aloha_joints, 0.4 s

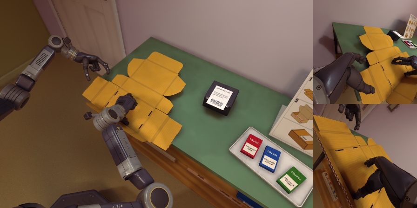R joints 28 67 -80 98 30 -66 37, 565 -22 838, 29 -4 -95, 84 49 24, 96, tips 14 -9 124, 24 103 125, 6 102 126, -10 40 66, -21 39 60. L joints 34 68 -37 41 88 -87 2, 627 220 880, -32 -74 -59, -95 27 17, 89, tips 15 5 124, 23 -98 125, 6 -98 125, -10 -40 66, -21 -39 60. Torso joints 441. Base. Camera 224 -458 1598, 47 37 -80, 59 -81 -3
[0.599, 1.183, -0.652, 0.721, 1.540, -1.514, 0.027, 0.92, 0.015, 0.005, 0.124, 0.023, -0.098, 0.125, 0.006, -0.098, 0.125, -0.010, -0.040, 0.066, -0.021, -0.039, 0.060, 0.493, 1.169, -1.400, 1.717, 0.524, -1.157, 0.648, 1.00, 0.014, -0.009, 0.124, 0.024, 0.103, 0.125, 0.006, 0.102, 0.126, -0.010, 0.040, 0.066, -0.021, 0.039, 0.060, 0.441, 0.000, 0.000, 0.000]

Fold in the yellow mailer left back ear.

[0.521, 1.138, -0.619, 0.626, 1.566, -1.467, -0.032, 0.92, 0.015, 0.005, 0.124, 0.023, -0.098, 0.125, 0.006, -0.098, 0.125, -0.009, -0.040, 0.066, -0.021, -0.039, 0.060, 0.518, 1.123, -1.443, 1.747, 0.401, -1.117, 0.680, 1.00, 0.016, -0.007, 0.125, 0.024, 0.102, 0.125, 0.006, 0.104, 0.126, -0.010, 0.040, 0.067, -0.021, 0.039, 0.059, 0.440, 0.000, 0.000, 0.000]
